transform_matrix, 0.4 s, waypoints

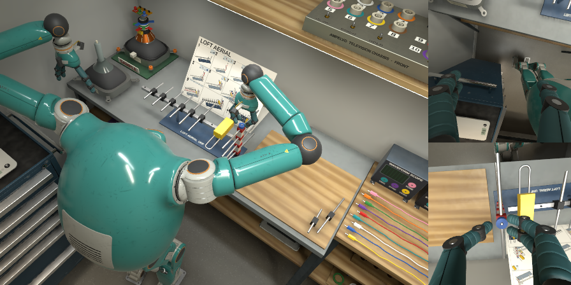R 428 -213 243, 2 2 -100, 17 98 2, 24, tips 0 -21 145, 12 21 146, -12 20 146. L 215 377 333, 0 0 -100, 0 -100 0, 126, tips 0 75 145, 12 -74 147, -12 -74 147. Base. Camera -402 -456 1186, 57 24 -78, 46 -89 6
right matrix: -0.985 0.173 0.016 0.428 0.173 0.985 0.022 -0.213 -0.011 0.024 -1.000 0.243; gripper: 0.024; thumb: 0.000 -0.021 0.145; index: 0.012 0.021 0.146; middle: -0.012 0.020 0.146
left matrix: 1.000 0.000 -0.001 0.215 0.000 -1.000 0.000 0.377 -0.001 0.000 -1.000 0.333; gripper: 0.126; thumb: 0.000 0.075 0.145; index: 0.012 -0.074 0.147; middle: -0.012 -0.074 0.147
base: 0.000 0.000 0.000

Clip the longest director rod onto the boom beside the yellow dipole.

right matrix: -0.980 0.199 0.008 0.402 0.199 0.980 0.013 -0.353 -0.005 0.015 -1.000 0.204; index: 0.012 0.020 0.146; middle: -0.012 0.019 0.146
left matrix: 1.000 0.000 -0.001 0.215 0.000 -1.000 0.001 0.377 -0.001 -0.001 -1.000 0.333
